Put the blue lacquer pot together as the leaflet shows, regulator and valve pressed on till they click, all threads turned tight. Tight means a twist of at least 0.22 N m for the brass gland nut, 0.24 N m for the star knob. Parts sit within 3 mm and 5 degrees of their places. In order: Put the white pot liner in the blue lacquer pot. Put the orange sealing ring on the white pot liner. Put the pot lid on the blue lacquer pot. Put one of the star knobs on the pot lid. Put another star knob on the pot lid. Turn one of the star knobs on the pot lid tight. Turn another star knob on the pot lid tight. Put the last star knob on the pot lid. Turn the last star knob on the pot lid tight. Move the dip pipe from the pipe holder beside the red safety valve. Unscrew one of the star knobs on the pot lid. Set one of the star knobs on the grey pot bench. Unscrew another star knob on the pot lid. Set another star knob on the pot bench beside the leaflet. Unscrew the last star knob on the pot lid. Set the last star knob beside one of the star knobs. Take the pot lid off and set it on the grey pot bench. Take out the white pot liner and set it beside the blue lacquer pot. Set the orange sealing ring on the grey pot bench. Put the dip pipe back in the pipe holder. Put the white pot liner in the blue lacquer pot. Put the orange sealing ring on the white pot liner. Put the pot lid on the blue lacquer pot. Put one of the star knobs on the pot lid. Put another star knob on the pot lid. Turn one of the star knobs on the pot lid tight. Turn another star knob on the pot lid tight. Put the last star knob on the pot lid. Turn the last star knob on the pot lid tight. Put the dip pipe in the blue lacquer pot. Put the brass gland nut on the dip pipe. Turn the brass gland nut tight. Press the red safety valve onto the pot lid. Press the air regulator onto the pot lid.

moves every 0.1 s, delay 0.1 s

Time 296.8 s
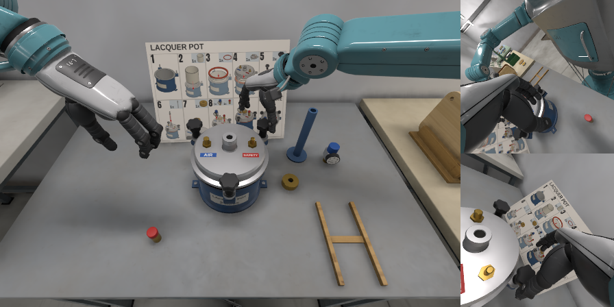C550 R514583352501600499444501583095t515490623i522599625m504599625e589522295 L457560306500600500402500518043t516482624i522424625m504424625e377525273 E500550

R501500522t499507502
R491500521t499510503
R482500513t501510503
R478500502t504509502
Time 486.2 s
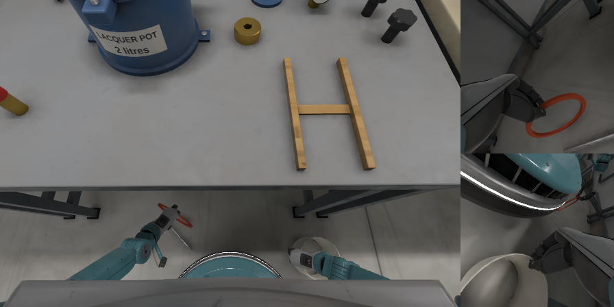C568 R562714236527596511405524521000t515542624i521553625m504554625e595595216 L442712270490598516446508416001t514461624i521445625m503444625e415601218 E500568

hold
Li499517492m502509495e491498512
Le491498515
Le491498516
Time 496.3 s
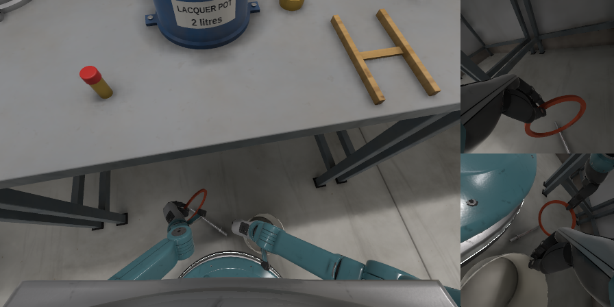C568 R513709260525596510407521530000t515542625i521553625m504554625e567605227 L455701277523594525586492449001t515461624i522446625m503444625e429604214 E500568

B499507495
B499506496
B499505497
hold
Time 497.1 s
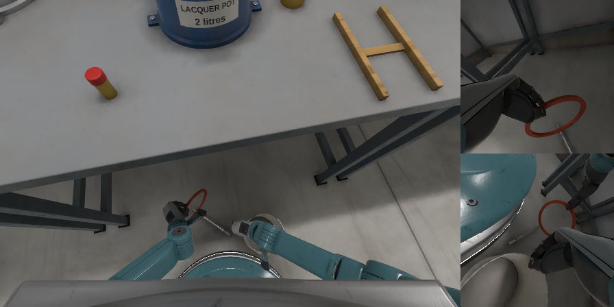C568 R513709260525596510407521530000t515542625i521553625m504554625e567605227 L455701277523594525586492449001t515461624i523446625m503444625e430604214 E500568

B500505496
B499507494
B499509493
B499510491
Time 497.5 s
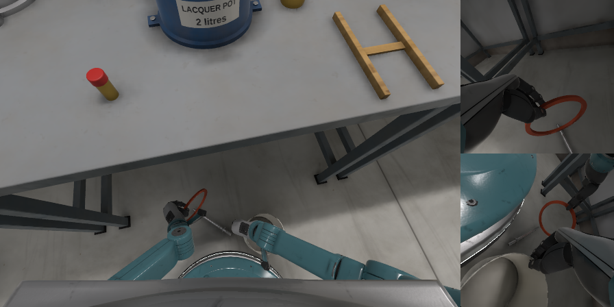C568 R513709260525596510407521530000t515542625i521553625m504554625e567605227 L455701277523594525586493449001t515461624i523446624m503444625e430604214 E500568

B500511490
B499512489
B499514488
B499515487
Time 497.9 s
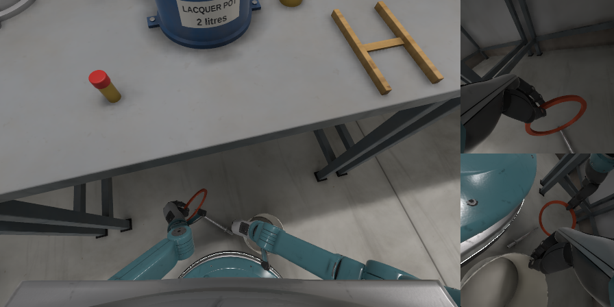C568 R513709260525596510407521530000t515542625i521553625m504554625e567605227 L455701277523594525586493449001t515461624i523446624m503444625e430604214 E500568

R500500500500500499500 B499515487
B499515487
B499516486
B499517485
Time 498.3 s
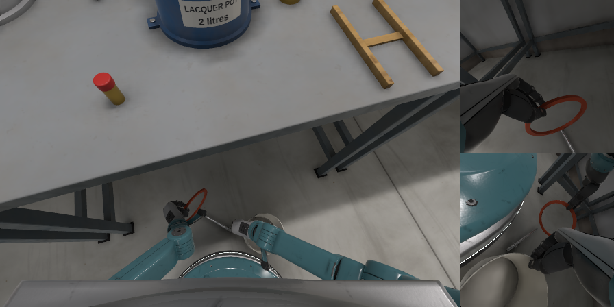C568 R513709260525596510407522530000t515542625i521553625m504554625e567605227 L455701277523594525586492449001t515461624i523446624m503444625e430604214 E500568

B499516486
B499516486
B499516486
Lt505473487i496517492m502511495 B500515486
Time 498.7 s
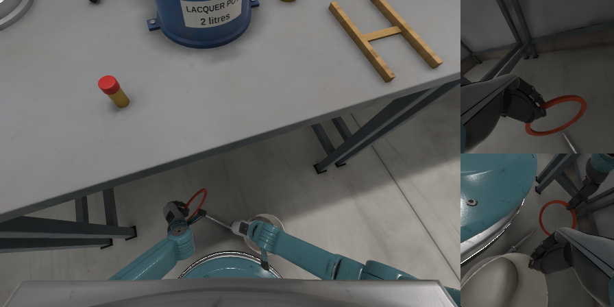C568 R513709260525596510407522530000t515542625i521553625m504554625e566605227 L455701277523594525586492449001t515461624i523446624m503444625e429604214 E500568

B500514487
B499514488
R500499500 Lt505471487i492515492 B499513489
B499512490
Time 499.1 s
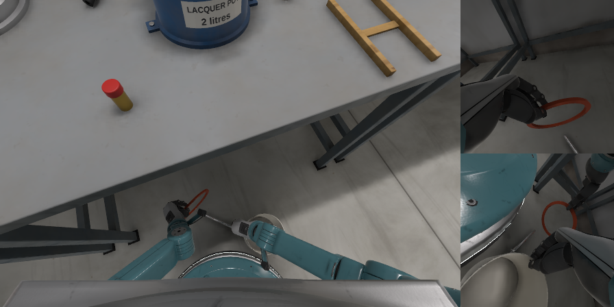C568 R513709260525596510407522530000t516542625i521553625m504554625e566605227 L455701277523594525586492449001t515463625i527450623m506444625e429604214 E500568

B499510491
Lt507470487i496514493m499510496 B499509492
B500507494
B500506495
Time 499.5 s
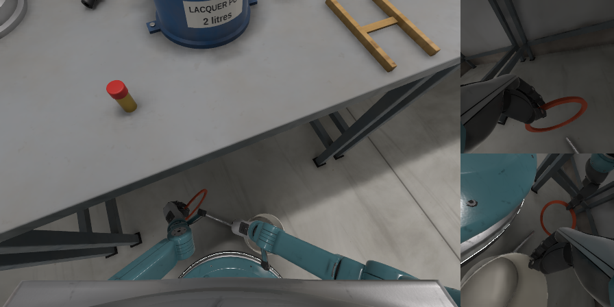C568 R513709260525596510407522530000t516542625i521553625m504554625e567605227 L455701277523594525586492449001t515462624i521447624m504445625e430604214 E500568

Li500515493m501509495 B500504496
hold
Lt504473487i501517492m501507496
hold
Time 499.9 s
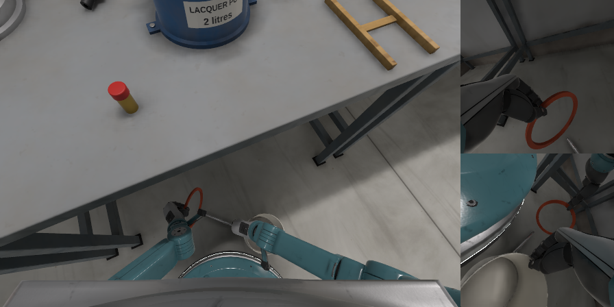C568 R513709260526596510407522530000t516542625i521553625m504554625e567605227 L455701277523594525586492449000t518461624i519444625m505447624e430604214 E500568

Lt502473487i501519491m500505497
hold
hold
R500500500 Lt502473488i495520491m500510496
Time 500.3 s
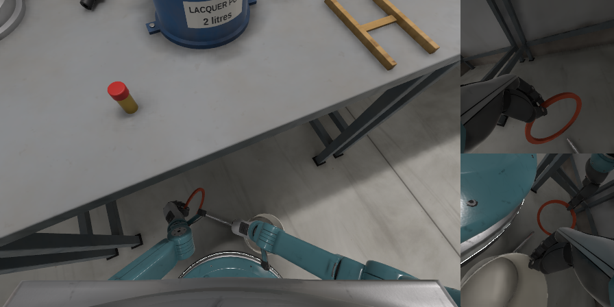C568 R513709260526596510407522530000t516542625i521553625m504554625e567605227 L455701277523594525586492449001t517461624i525445625m504444625e430604214 E500568

R500503500500499500500 L500502500500501500500
R499505500500498500500 L500503501500502501500
R499505499500498501500 L501503501500503501500t504472487i498517492m501510495
R499505500499498501500t505530485i498480490m500494497 L501503500500503501500
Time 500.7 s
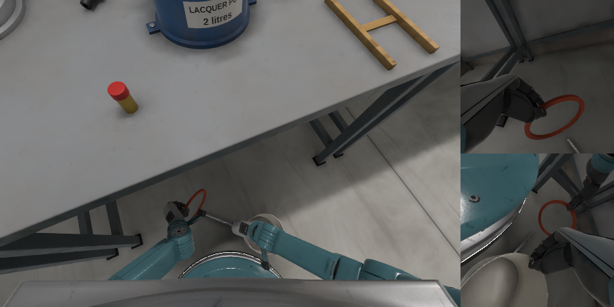C568 R513711259525596510406521528000t516542625i521553625m504554625e566605228 L455702277523594525585493447001t515462625i523446625m504445625e430604215 E500568

R500506500 L501504500500502501500
R500506500500498500500 L501504501501502501500i493518491
R500505499 L501503501501503501500
R500505500500499500500 L500504501500503501500
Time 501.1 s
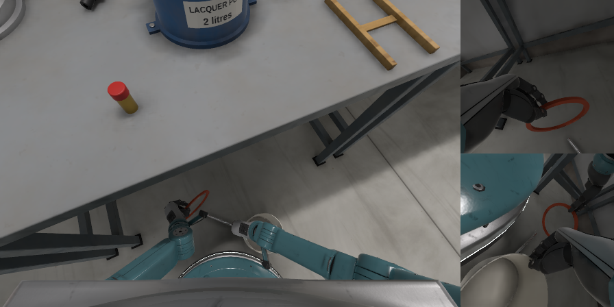C568 R513713259524597510405520525000t515542625i522553625m504554625e564605231 L455703277522594525583495445001t515462625i523447624m505444626e431604216 E500568

R500505500 L500505501500503501500t506471487i499515493
R500505500 L501505501500504501500
R500505499500499500500 L501505500500504502500
L501505501501504502500i497517492
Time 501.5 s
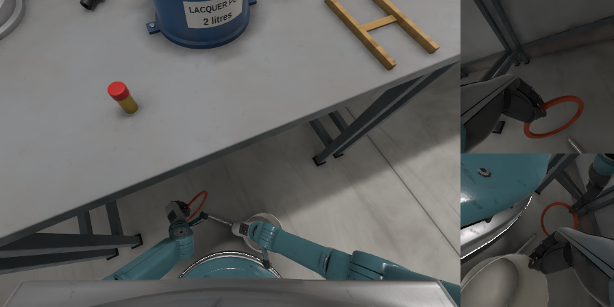C568 R513716259523597511405520524000t515542625i522553625m504554625e561605232 L456706277522595523580497440001t515462625i523446625m505445625e432605218 E500568

L500505501501504501500
L500505501500504501500
L501506501500503502500i494518490
L501506501500502501500
